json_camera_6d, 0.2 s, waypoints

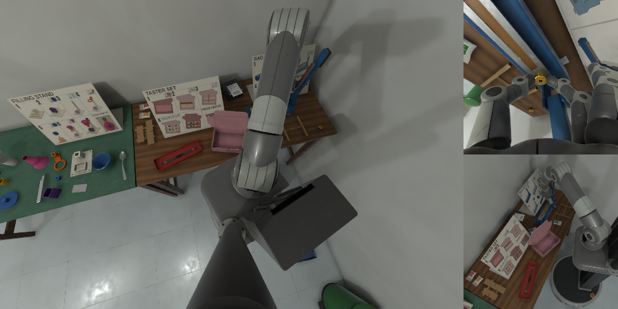R 342 -354 1006, 19 44 88, 39 -85 34, 20, tips 0 -23 175, 30 95 176, 0 20 177, -30 107 170. Camera 913, 0 -36 -93
{"arm": {"position": [0.342, -0.354, 1.006], "rotation": [-0.899, -0.281, 0.334, 0.393, -0.855, 0.338], "gripper": 0.020, "thumb": [0.000, -0.023, 0.175], "index": [0.030, 0.095, 0.176], "middle": [0.000, 0.020, 0.177], "ring": [-0.030, 0.107, 0.170]}}

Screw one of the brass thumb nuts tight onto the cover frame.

{"arm": {"position": [0.343, -0.354, 1.006], "rotation": [-0.906, -0.267, 0.329, 0.378, -0.861, 0.341], "gripper": 0.006, "thumb": [0.000, -0.022, 0.175], "index": [0.030, 0.096, 0.176], "middle": [0.000, 0.018, 0.176], "ring": [-0.030, 0.106, 0.171]}}
